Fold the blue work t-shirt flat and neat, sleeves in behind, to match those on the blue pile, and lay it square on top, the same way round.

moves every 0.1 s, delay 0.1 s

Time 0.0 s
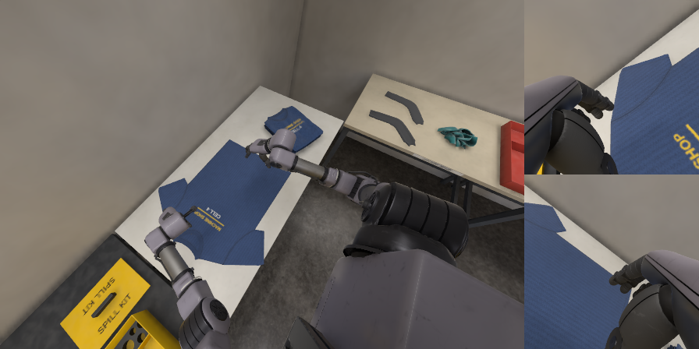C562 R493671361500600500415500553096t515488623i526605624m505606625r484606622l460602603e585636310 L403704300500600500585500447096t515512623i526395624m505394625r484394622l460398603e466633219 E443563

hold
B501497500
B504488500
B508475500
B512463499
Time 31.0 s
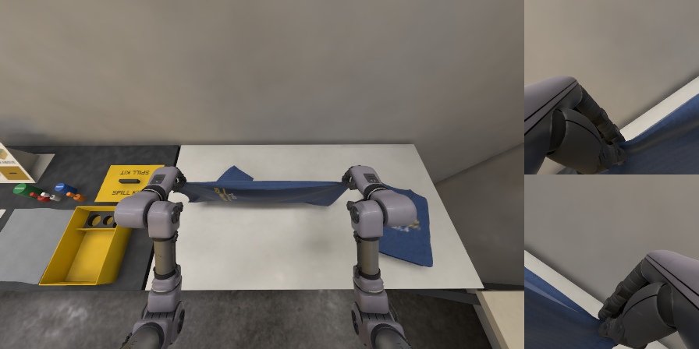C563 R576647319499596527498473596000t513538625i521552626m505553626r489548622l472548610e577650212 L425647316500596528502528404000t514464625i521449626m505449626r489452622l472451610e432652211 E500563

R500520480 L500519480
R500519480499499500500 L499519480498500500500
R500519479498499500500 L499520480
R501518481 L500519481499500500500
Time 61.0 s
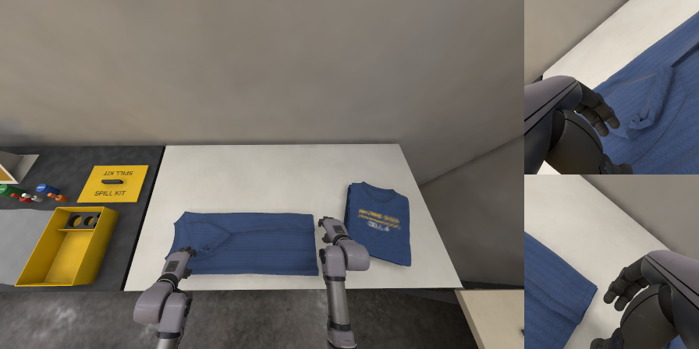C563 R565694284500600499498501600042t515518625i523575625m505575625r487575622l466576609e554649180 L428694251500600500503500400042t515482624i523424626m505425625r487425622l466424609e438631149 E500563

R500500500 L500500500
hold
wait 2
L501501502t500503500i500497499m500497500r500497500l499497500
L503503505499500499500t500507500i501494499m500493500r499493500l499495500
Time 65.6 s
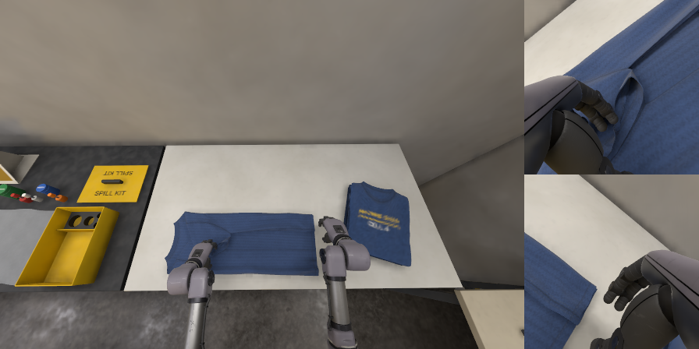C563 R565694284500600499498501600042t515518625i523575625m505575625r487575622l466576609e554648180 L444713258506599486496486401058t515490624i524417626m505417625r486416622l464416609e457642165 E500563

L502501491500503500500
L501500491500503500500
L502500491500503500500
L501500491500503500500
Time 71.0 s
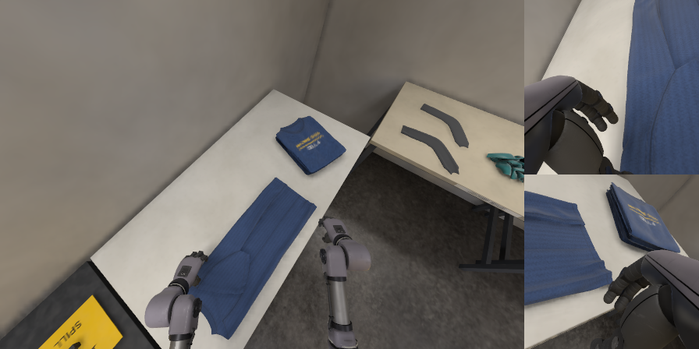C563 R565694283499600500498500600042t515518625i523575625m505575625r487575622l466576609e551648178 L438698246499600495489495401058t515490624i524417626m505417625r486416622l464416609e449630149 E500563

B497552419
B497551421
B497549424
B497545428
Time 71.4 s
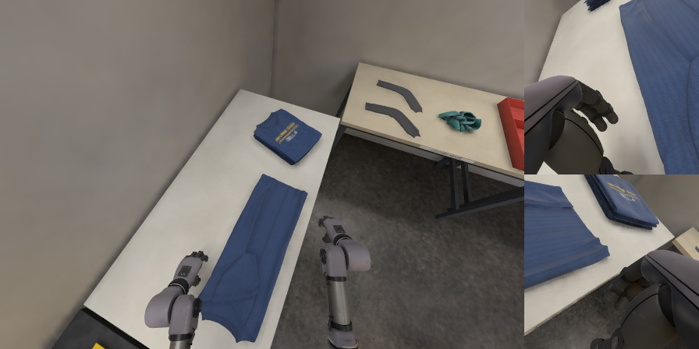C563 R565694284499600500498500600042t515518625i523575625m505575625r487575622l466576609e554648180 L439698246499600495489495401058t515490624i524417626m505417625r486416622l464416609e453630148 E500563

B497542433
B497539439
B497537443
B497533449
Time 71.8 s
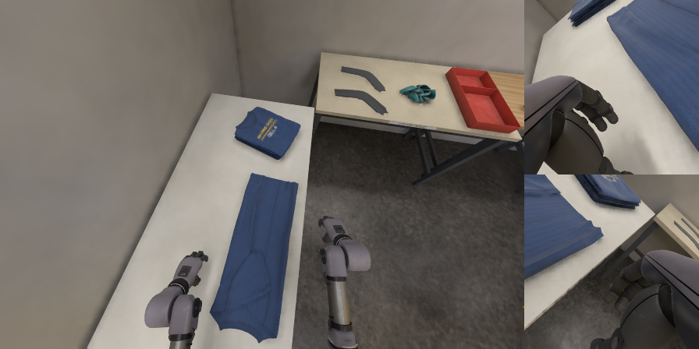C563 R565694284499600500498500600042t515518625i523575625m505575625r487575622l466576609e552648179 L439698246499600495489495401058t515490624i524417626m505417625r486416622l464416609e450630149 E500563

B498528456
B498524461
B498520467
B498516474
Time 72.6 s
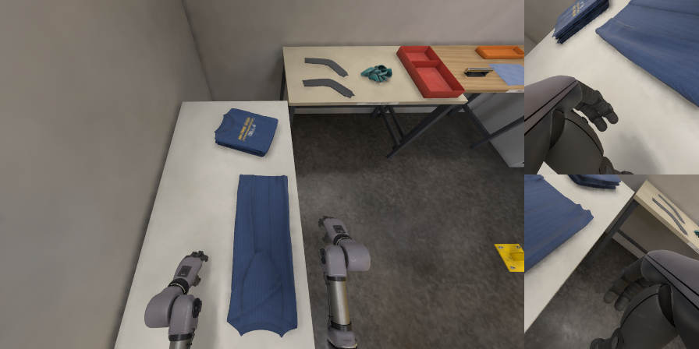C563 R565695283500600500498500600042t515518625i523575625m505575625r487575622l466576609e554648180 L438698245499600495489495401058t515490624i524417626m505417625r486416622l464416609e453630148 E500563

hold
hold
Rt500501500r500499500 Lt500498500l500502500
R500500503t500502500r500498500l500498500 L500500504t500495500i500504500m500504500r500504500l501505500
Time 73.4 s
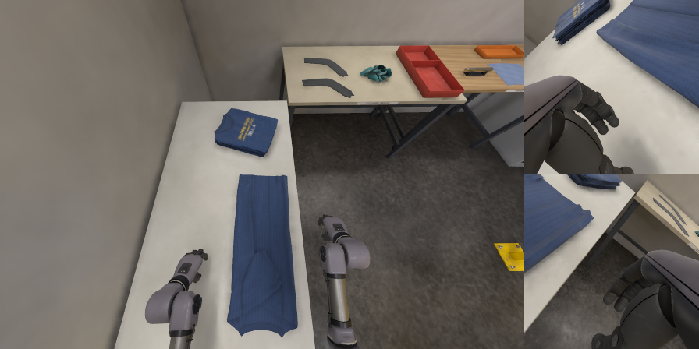C563 R565694287499600499497501600036t515523624i523573625m505574625r487573622l466574609e555650184 L439698250500600496489496401046t515484624i523423626m505423625r486422622l466424609e451634152 E500563

R498500519500498501500t500498500 L500498527
R497501522500497502500 L500498530501502498500t500496500i500503500m500501500
R497501524501497502500i500501500 L501499533t501487498i499508499m500503500
R496500525501497501500 L502499535501501498500t500499500i500501500m500500501
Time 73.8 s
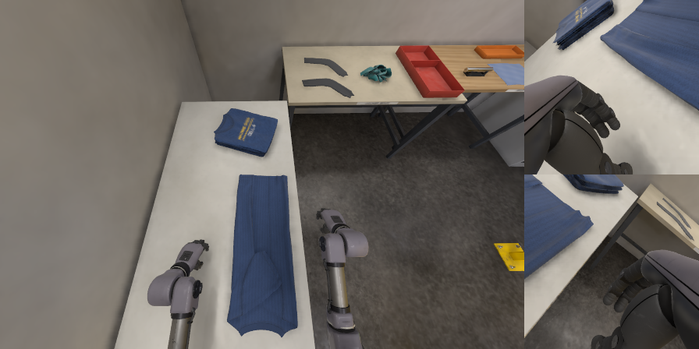C563 R564695295497600499493501600037t515521624i523572625m505573625r487573622l466574609e556652193 L439698261503600497486497401036t515479624i523428626m505427625r487427622l466426609e448641162 E500563

R494500525501497501500 L503499535501501498500i500498500m500499500
R494501524500496502500 L502498534501502498500m500499500
R494502523500496502500 L502499535501502498500
R494502523500497501500 L503499534501502498500
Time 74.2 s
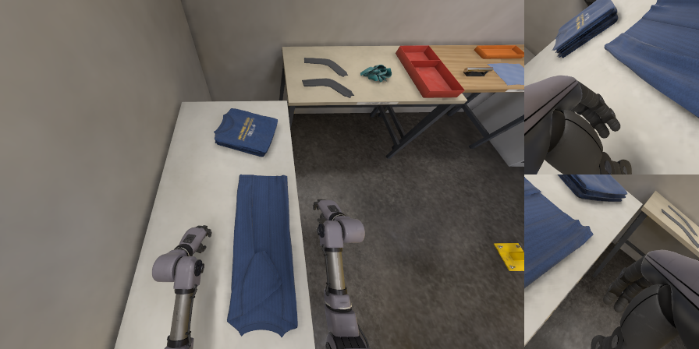C563 R561695304495600500488500599037t515521624i523573625m505573625r487573622l466574609e556653201 L439697274505600498485499401036t515478624i523428625m505427625r487427622l466426609e446646173 E500563

R493502523501497501500 L504499533
R492502523501497501500 L504499533501502499500
R493501522501497501500 L505500533501502498500
R492501522500497502500 L505500532501502498500
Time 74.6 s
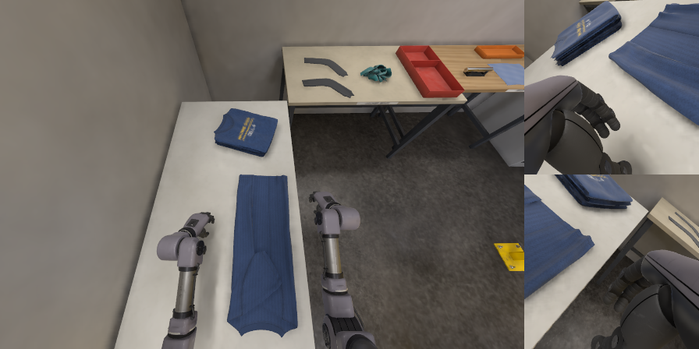C563 R558696315494600500483499599037t515521624i523573625m505573625r487573622l466574609e554653213 L441697290507600499482500402036t515479624i523427625m505427625r487427622l466426609e445651190 E500563

R492502522500496502500 L505499532501502499500
R492502522501496501500 L506499532501502499500
R491502521501497501500 L506499532501502499500
R489502520500497501500 L505500531501502499500
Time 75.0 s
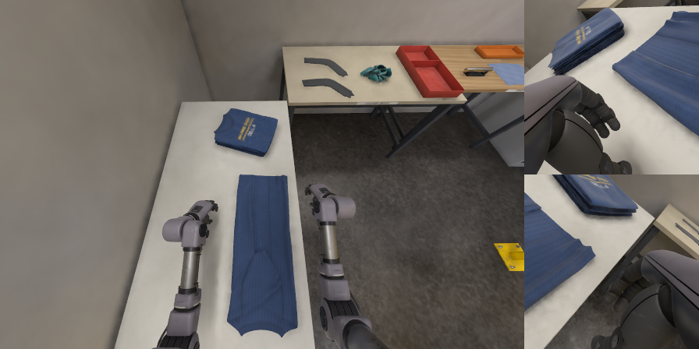C563 R555697323492600500479498598037t515521624i523573625m505573625r487573622l466574609e554652220 L443697302509600499479501402036t515479624i523427625m505427625r487427622l466426609e446653200 E500563

R489502521500496501500 L506500531501502499500
R488502522501496502500 L508500532501502499500
R486502521501496502500 L511501532501503499500
R484503521501496501500 L514502533501503499500
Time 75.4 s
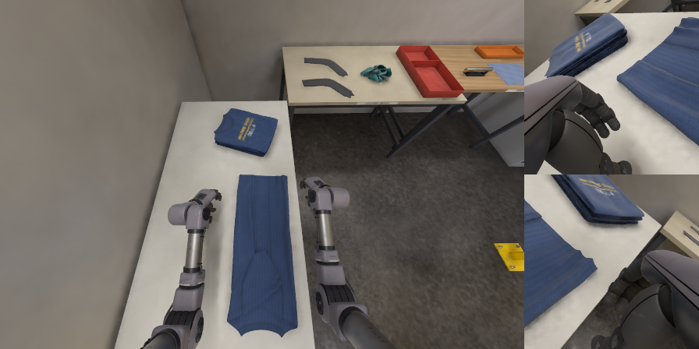C563 R550698332490599500474498596037t515521624i523573625m505573625r487573622l466574609e552650229 L445697315511599500476503403036t515479624i523427625m505427625r487427622l466426609e447653213 E500563

R483503521501495501500 L516502533501504499500
R483503520501496501500 L517502532501504499500
R482504519501496501500 L519503532501504499500
R482504519501496501500 L520504532501503499500
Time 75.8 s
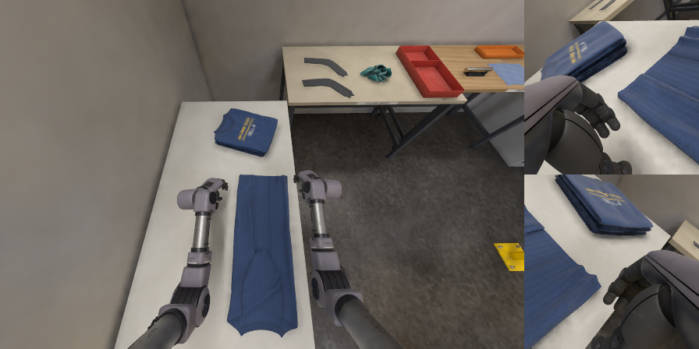C563 R543699340488599500468496595037t515521624i523573625m505573625r487573622l466574609e549647238 L451698329512599500471504404036t515479624i523427625m505427625r487427622l466426609e450650227 E500563

R483504517500497501500 L520505530500503499500
R483505515500497501500 L521506527500503499500
R482506514 L521506526501503500500
R484507512501499501500 L521507523501502500500
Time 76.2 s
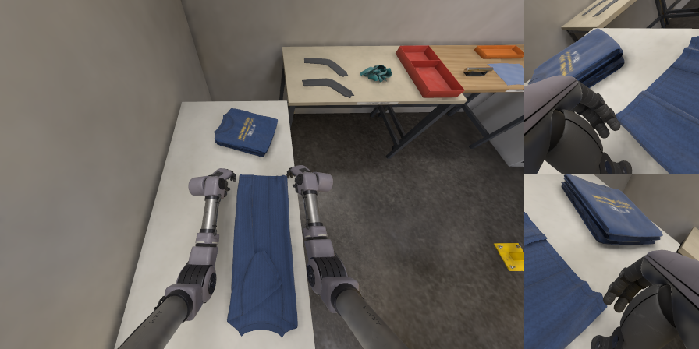C563 R534701348487599499462496593037t515521624i523573625m505573625r487573622l466574609e545642248 L461701343514599500466504406036t515479624i523427625m505427625r487427622l466426609e454644244 E500563

R485508509 L521507520
R487511507500499499500 L518510515
R488513505500500497500 L515512511501501502500
R490513504500500497500 L513514508500501503500
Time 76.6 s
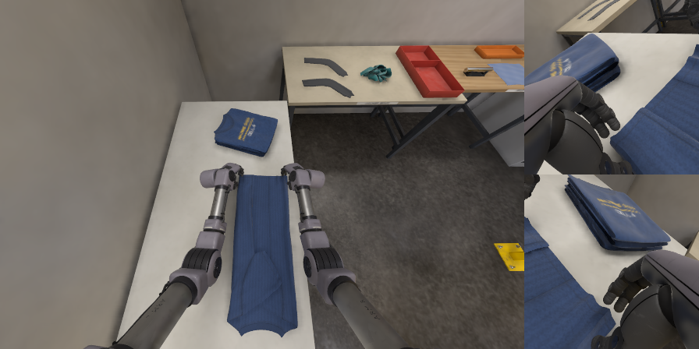C563 R528705352487599499461496592037t515521624i523573625m505573625r487573622l466574609e542638253 L469704351514599500464505407036t515479624i523427625m505427625r487427622l466426609e458638252 E500563

R491512502500500497500 L512514506500500503500
R495509503 L509512504500499503500
R496507501501500499500 L506509502501500502500
R498504500 L503506501
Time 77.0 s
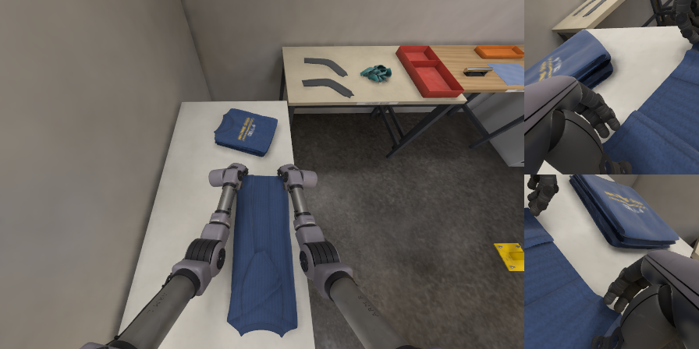C563 R525710353491600500461497592037t515521624i523573625m505573625r487573622l466574609e540636256 L473710354509600500464503407036t515479624i523427625m505427625r487427622l466426609e460634257 E500563

R499501500500500499500 L501502500
hold
hold
R500501500 L500501500
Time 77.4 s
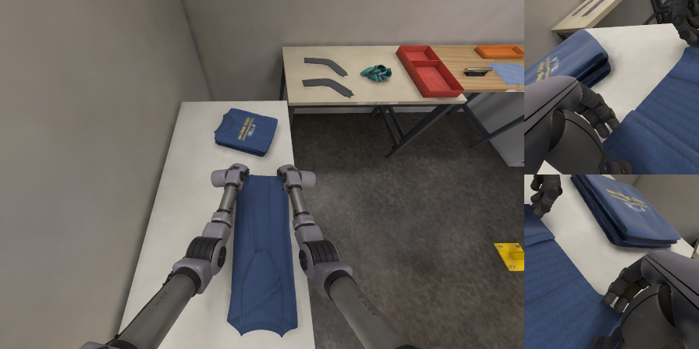C563 R525711353492600500461497592037t515521624i523573625m505573625r487573622l466574609e539636256 L474710354509600500464504407036t515479624i523427625m505427625r487427622l466426609e461634257 E500563

R499502500 L500503499
R499504500 L500504500
R500505500 L500505499
R500505500 L499505499
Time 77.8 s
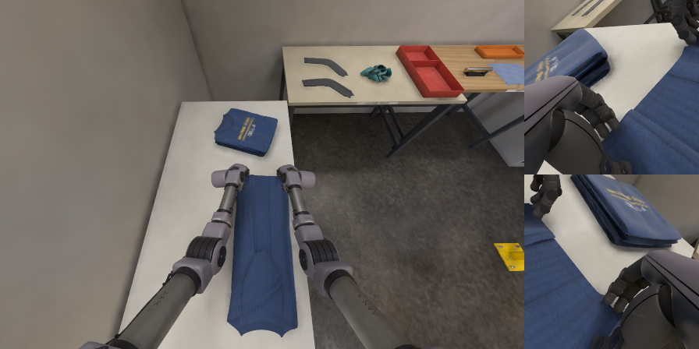C563 R525712353492600500461497592037t515521624i523573625m505573625r487573622l466574609e540635257 L474712354509600500464504407036t515479624i523427625m505427625r487427622l466426609e460634257 E500563

R500506500 L500506498
R500506499 L500506499
R500506499 L500506499
R500506500 L500505499
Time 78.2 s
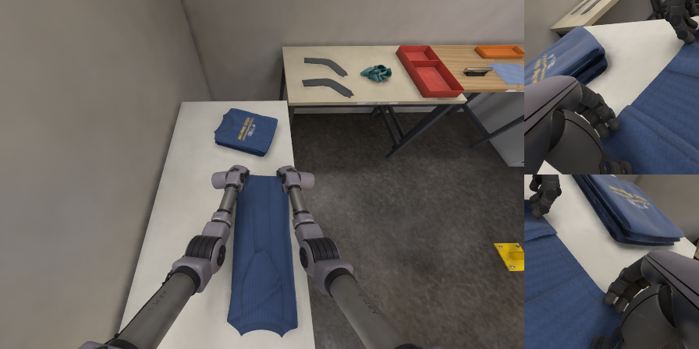C563 R525714353492600500461497592037t515521624i523573625m505573625r487573622l466574609e540635258 L474714353509600500464504407036t515479624i523427625m505427625r487427622l466426609e460633258 E500563

R500505500 L500505498
R500504500 L500504498
R500504499 L500504498t500501500
Rr500501500
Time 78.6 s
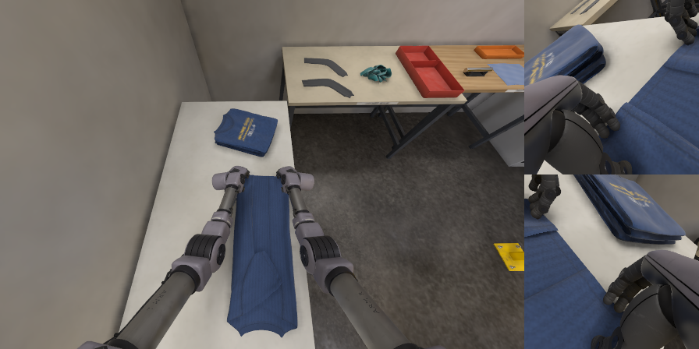C563 R525716353492600500461497592037t515521624i523573625m505573625r487573622l466574609e540634259 L474715353509600501464504407036t515479624i523427625m505427625r487427622l466426609e460633258 E500563

R500503498
Rt499500500
hold
Lt499501501
Rm500501501 Lr500499500
hold
Lm500499500
Rm500502500 Lt499502500
Rt499501500
hold
Rm500502501
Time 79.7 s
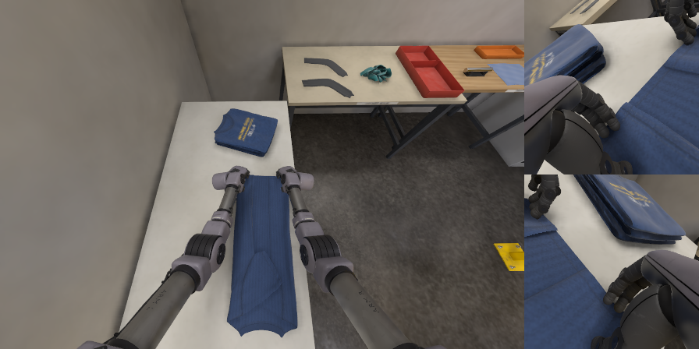C563 R525716353492600500461497592038t515520624i523573625m505573625r487574622l466574609e540634259 L474715353509600501464504407037t515479625i523427625m505427625r487426622l466426609e460633259 E500563

Rm500501501r500499500 Lt499500500i500501500l500502500
Rt500504500i500496500m500497500r500496500l501496500 Lt500496500i500504500m500504500r500504500l501505500
R501503497t500505500m500495500r500495500 L499503496t500495500i500505500m500505500r500505500l501505500
R501503496i500495500m500495500r500495500l501495500 L499503495t500495500i500505500m500505500r500505500l501505500
R501503495t500505500i500495500m500495500r500495500l501495500 L499504495t500495500i500505500m500505500r500505500l501505500
R501503495i500495500m500495500r500495500l501495500 L499503496t500495500i500505500m500505500r500505500
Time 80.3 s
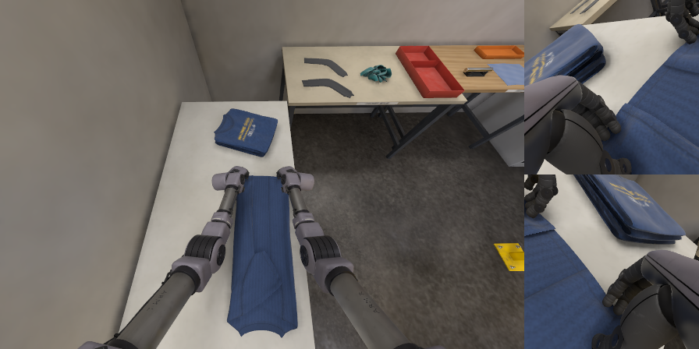C563 R525716353492600500461497592031t515523624i522569625m505569625r487569622l467570609e540634258 L473715352509600501464504407029t515475625i522432625m505431625r487431621l467431609e460634258 E500563

R501503495t500504500i500495500m500495500r500495500l501495500 L499503496t500495500i499505500m500505500r500505500l501504500
R501503495t500505500i500495500m500495500r500495500l501495500 L499503495t499495500i499506500m500505500r500505500l501504500
R501503495t500505500i500495500m500495500r500495500l501495500 L499503495t499494500i499506500m500505500r500505500l501504500
R501503495t500505500i500495500m500495500r500495500l501495500 L499503495t500494500i499506500m500505500r500505500l501504500
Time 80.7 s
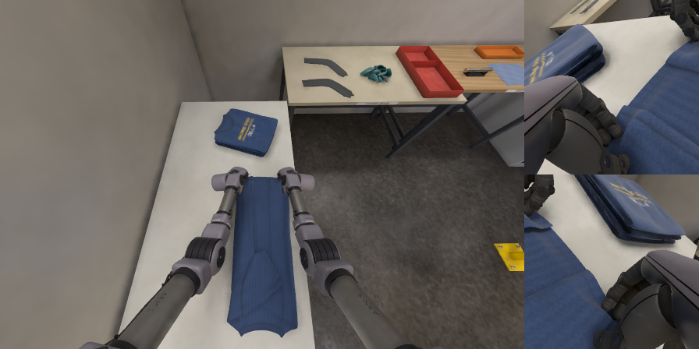C563 R525715352492600500461497592020t515528625i522563625m505563625r488562622l469562609e540636256 L473715351509600501464504407017t515471625i522439626m505437625r488438622l469438609e460635256 E500563

R501503495t500506500i499495500m500495500r500494500l501494500 L499504495t500493500i499507500m500505500r500505500l501504500
R501503496t500506500i499494500m500495500r500494500l501494500 L499504496t500493499i499507499m500506499r500505500l501504500
R501503496t500506500i499494500m500495500r501494500l501494500 L499504495t500492499i499508499m500506500r500505500l501504500
R501504495t500507500i499493500m500495500r501494500l501494500 L498504495t500497499i499508499m500506500r501506500l501504500
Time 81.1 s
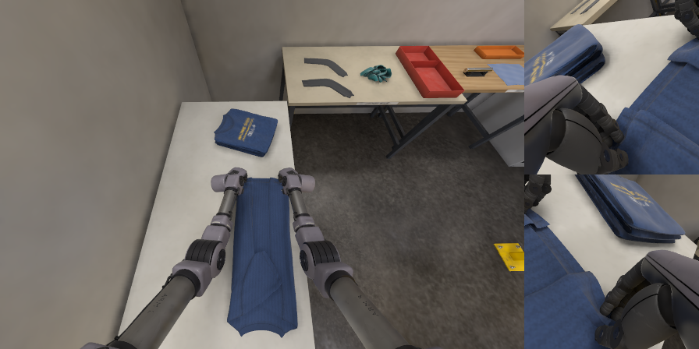C563 R526715351492600500461497592009t515533625i521557626m505557626r489555622l470555610e540637255 L473715351509600501464504407008t515466625i521445626m505442626r488443622l470443609e460636255 E500563

R502504495t500508499i499493499m500494500r501494499l501494500 L498504494i499508498m500506500r501506500l501504500
R501504495t500509499i499492498m500494500r500494499 Lm500507499r501506499l501504500
Rt500505499m500493499 Li500503499m500507499r500506499l501504500
Rt500509497m500497498 Lt500492498i500504498m500502498l501505500
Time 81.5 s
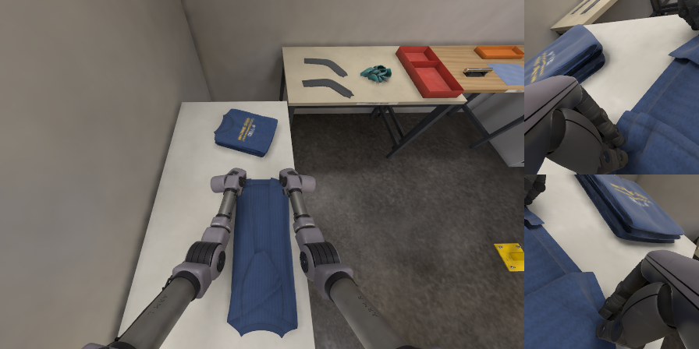C563 R526715351491600500461496592002t515535626i521553626m505553627r489548622l472549610e540637254 L472715350509600501464504407003t515467625i521450626m505448626r489450622l471448609e460637254 E500563

Rt502526490i499485494m500492496 Lt502476491i499512495m500506496
Rt505541480i498478489m500489493 Lt504461481i498520490m500509494
Rt507547473i498473486m500486492 Lt506455475i498523488m500512494
Lm500511494
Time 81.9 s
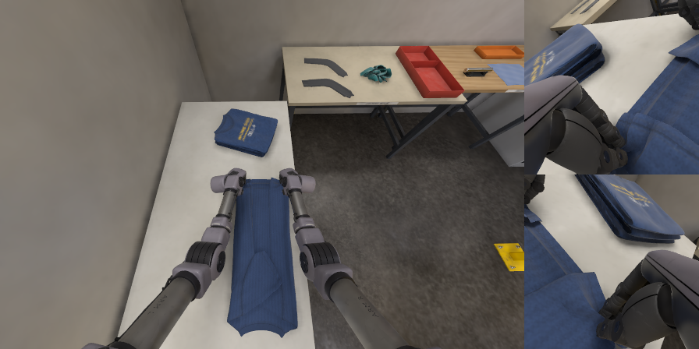C563 R526715350492600500461496592001t515537625i521552626m505553626r489547621l472548610e540637254 L472715350509600501464504407000t515466625i521452625m505450625r489453621l472452609e460637254 E500563

hold
Li498525487
L500503497
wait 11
R501502496499500501500 L500501497499500499500
R501499495499500502500 L500499496498500498500
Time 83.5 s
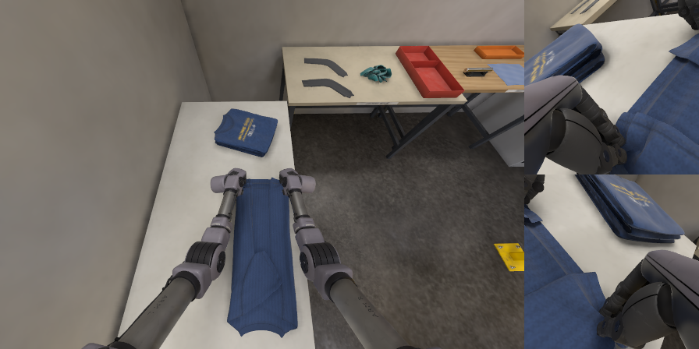C563 R526715350491600500461496592000t515538625i521553626m505553626r489547622l472548610e540637254 L472715350509600501464504407000t515464625i521450625m505450625r489453621l472452609e460637254 E500563

R501496495498500503500 L499496496498500497500
R501493496498500504500 L499492496498500496500
R501489497498500505500 L499487496498500495500
R501486495497499506500 L499485496498500494500m500511494
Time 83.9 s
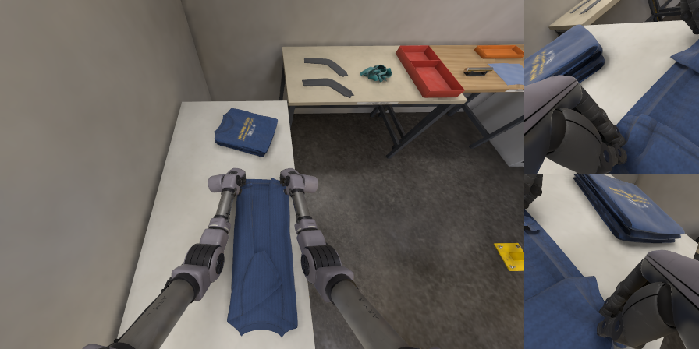C563 R526713349487599498462497592000t515538625i521553626m505554626r489547621l472548610e541638253 L472713348514599498464503407000t515464625i521450625m505450625r489453621l472452609e459638252 E500563

R501483494497499507500 L498484494497501494500
R501482493497499507500 L498482493497501494500
R501482492497500507500 L499482492497501493500
R502482490497500506500 L500483490497501493500t506456476
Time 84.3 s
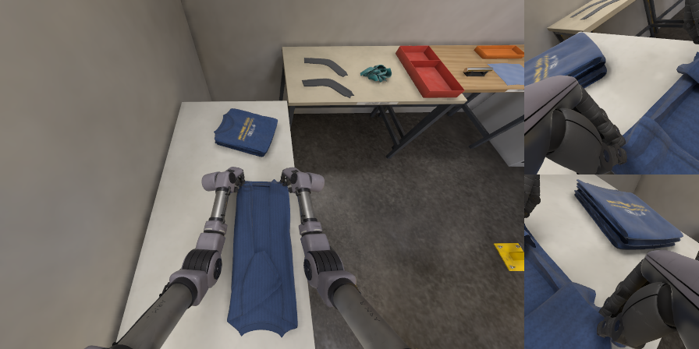C563 R526706346478597494461497592000t515538625i521553626m505553626r489547621l472548610e543641250 L472706345522597494463503407000t515464625i521450625m505451625r489453621l472452609e457640249 E500563

R501482489497499506500 L499482490497501494500
R501482489498499506500 L499482489498501494500
R501482489498499506500 L499482488498501494500t506457475
R501483487497499506500 L499483487497501494500
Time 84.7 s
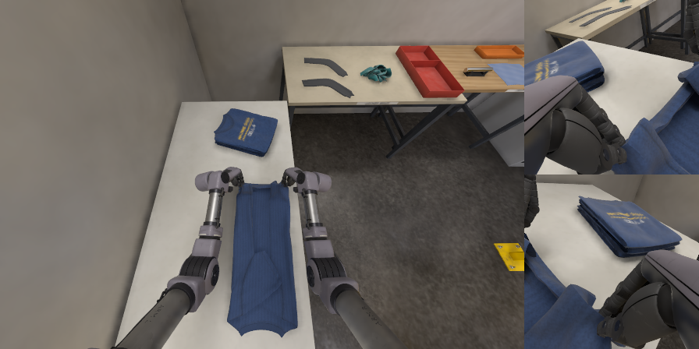C563 R526697341469594490460496592000t515538625i521553626m505553626r489547621l472548610e546644244 L472697340532594491462504407000t515464625i521450626m505450625r489453621l472452609e455644243 E500563

R501483487497499506500 L499483487497501495500
R501483487498499505500 L499482487498501495500
R500483487498499504500 L500483487498500496500
R500484486498499504500 L499484487498500496500
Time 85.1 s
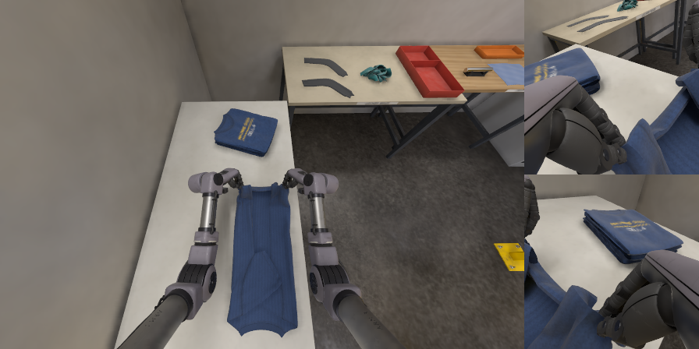C563 R527691336463592487460496591000t515538625i521553626m505553626r489547621l472548610e548646241 L472690335537592488462504408000t515464625i521450626m505450625r489453621l472452609e453645240 E500563

R501483486499499504500 L500484487499501496500
R501484486499500503500 L499484486499501496500
R500484486499500503500 L500484485499500497500
R500484486499500503500 L499484486499500497500
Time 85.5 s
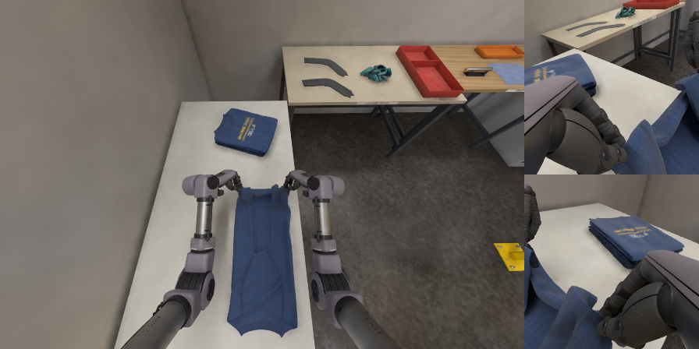C563 R526682329458590486460496591000t515538625i521553626m505553626r489547621l472548610e549648235 L472682329542590487462504408000t515464625i521450626m505450625r489453621l472452609e452648234 E500563

R501485485500500503500 L500485485500500497500
R500485485500500504500 L500485485500500497500
R500485484500500504500 L500485484501500497500
R501486485501500503500 L500486485501500497500
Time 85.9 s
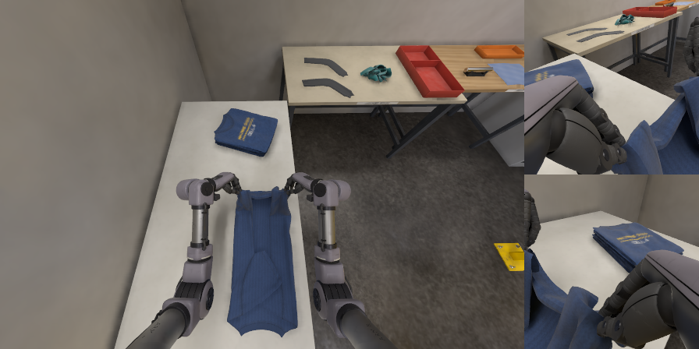C563 R527676323454588486460494592000t515538625i521553626m505554626r489547621l472548610e551650229 L472676322546588487462506408000t515464625i521450626m505450625r489453621l472452609e452650228 E500563

R500487485501500502500 L499487485501499497500
R500488486501501502500 L499488486
R500490489501501502500 L500490489501500498500
R500492491 L500492491501500498500
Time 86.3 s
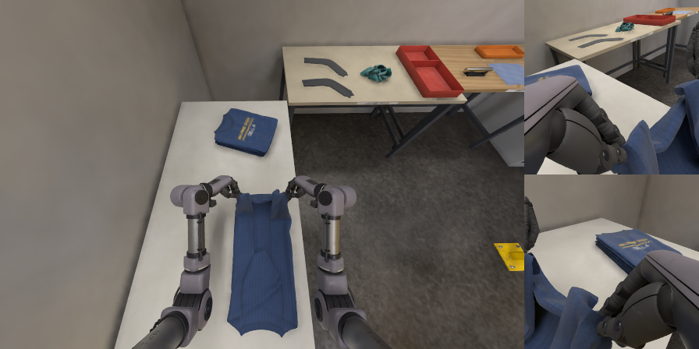C563 R527671317452587488461491592000t515538625i521553626m505554626r489547621l472548610e551651224 L472671317548587489464509407000t515464625i521450626m505450625r489453621l472452609e451651223 E500563

R500494493501500501500 L500494493
R500496495 L500496495
L500498498
R500499500 L500499499
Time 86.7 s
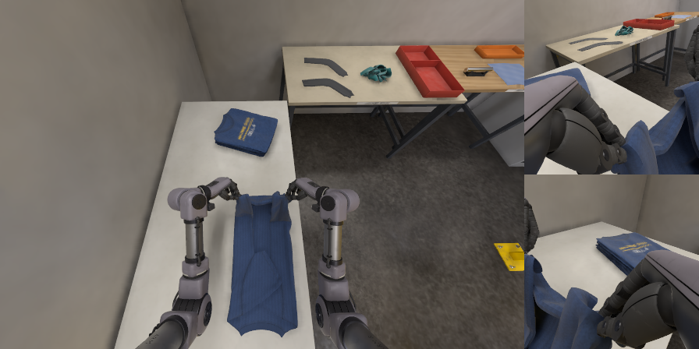C563 R527669315451586489462490592000t515538625i521553626m505554626r489547621l472548610e551652221 L473669314550586490464510407000t515464625i521450626m505450625r489453621l472452609e451651220 E500563

hold
L500500500
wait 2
L500500500501500500500
hold
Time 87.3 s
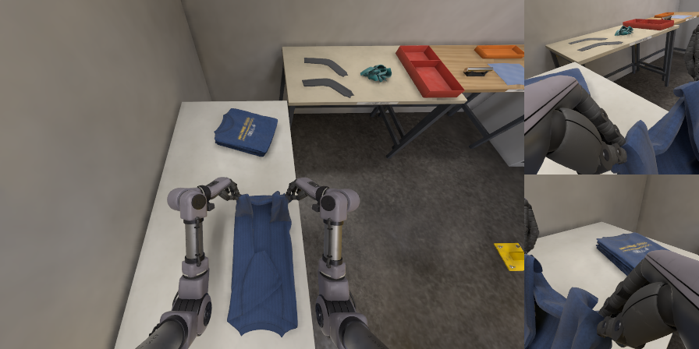C563 R527669315451586489462490592000t515538625i521553626m505554626r489547621l472548610e551652221 L472669314550586490464510407000t515464625i521450626m505450625r489453621l472452609e451651220 E500563

hold
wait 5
B498500500
B489500500
R500500499 B475500500
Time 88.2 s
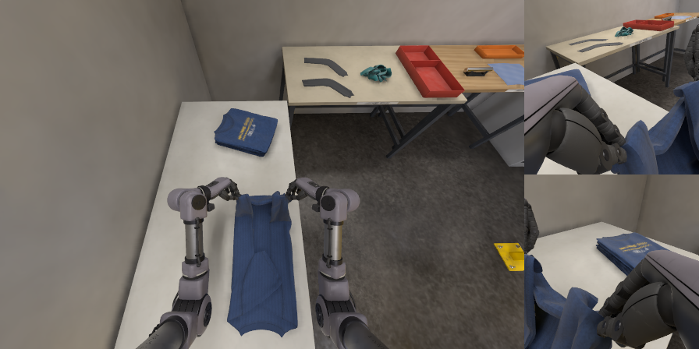C563 R527669315451586489462489592000t515538625i521553626m505554626r489547621l472548610e551652220 L472669314550586491464511407000t515464625i521450626m505450625r489453621l472452609e451651219 E500563

B461500500
B449500500
B441500500
B438500500
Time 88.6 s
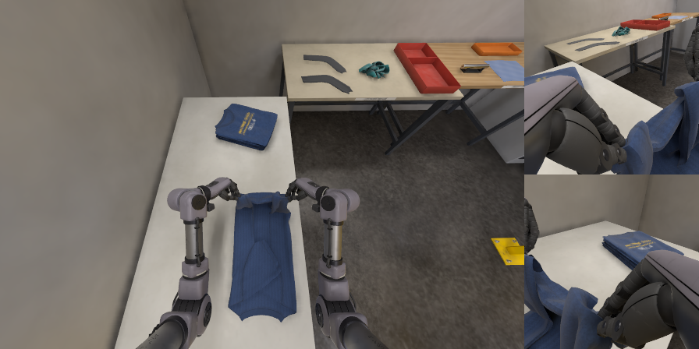C563 R527669315451586489462490592000t515538625i521553626m505554626r489547621l472548610e551652218 L472669314550586490464510407000t515464625i521450626m505450625r489453621l472452609e451651217 E500563

B439500500
B443500500
B453500500
B464500500
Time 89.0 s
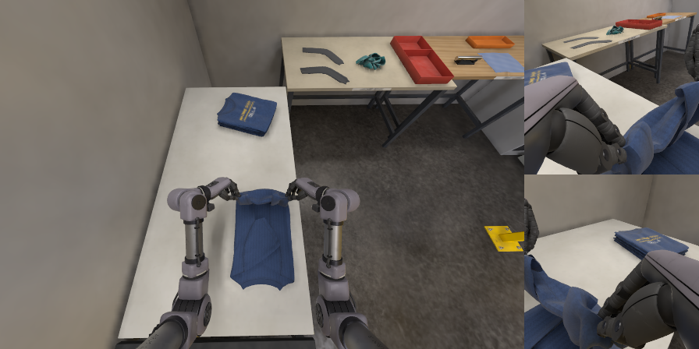C563 R527669314451586489462490592000t515538625i521553626m505554626r489547621l472548610e551652219 L472669314550586490464510407000t515464625i521450626m505450625r489453621l472452609e451651218 E500563

B478500500
hold
hold
hold
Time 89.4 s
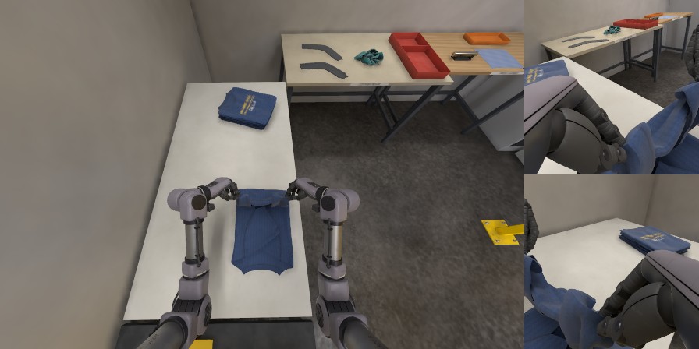C563 R527669314451586489462490592000t515538625i521553626m505554626r489547621l472548610e551652221 L472669314550586490464510407000t515464625i521450626m505450625r489453621l472452609e451651220 E500563

hold
hold
hold
hold
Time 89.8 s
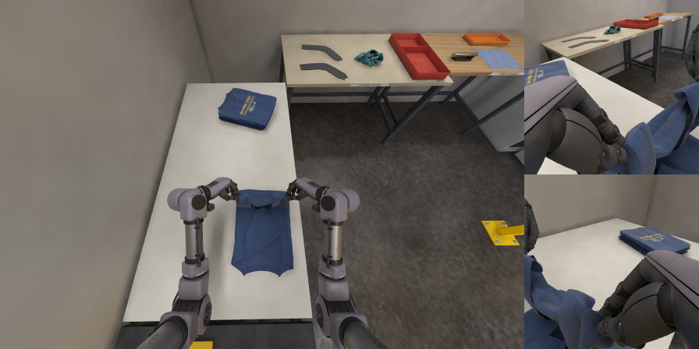C563 R527669315451586489462490592000t515538625i521553626m505554626r489547621l472548610e551652221 L473669314550586490464510407000t515464625i521450626m505450625r489453621l472452609e451651220 E500563

hold
hold
hold
hold
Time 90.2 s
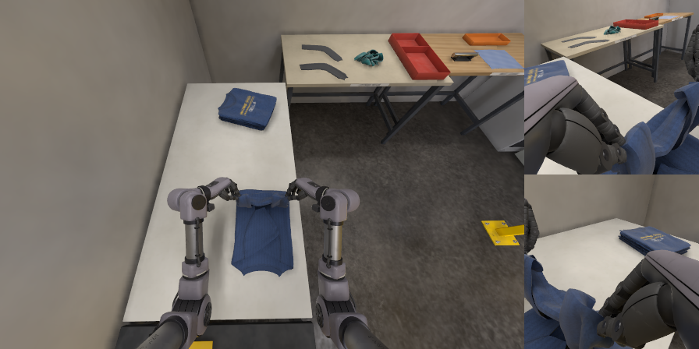C563 R527669315451586489462490592000t515538625i521553626m505554626r489547621l472548610e551652221 L472669314550586490464511407000t515464625i521450626m505450625r489453621l472452609e451651220 E500563

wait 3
R500501498 L500501498
R501502495501501500500 L499502495501499500500
R501503492502501501500 L499503492502499499500
R501503490502501501500 L499503490502499499500
R502505488502501501500 L498504489502499499500
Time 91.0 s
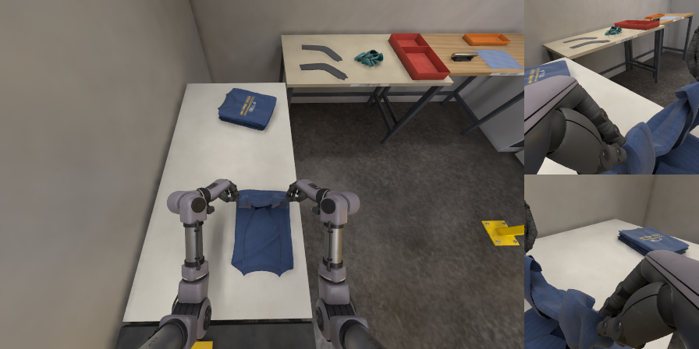C563 R527670313450586491462488592000t515538625i521553626m505554626r489547621l472548610e552652218 L472670313550586492465512407000t515464625i521450626m505450625r489453621l472452609e451652217 E500563

R502506486503502501500 L498506486503498499500
R503508484503502500500 L498508484504498499500
R503508482504502500500 L498509482504498500500i498526486
R503509482504502501500 L498509482504497500500
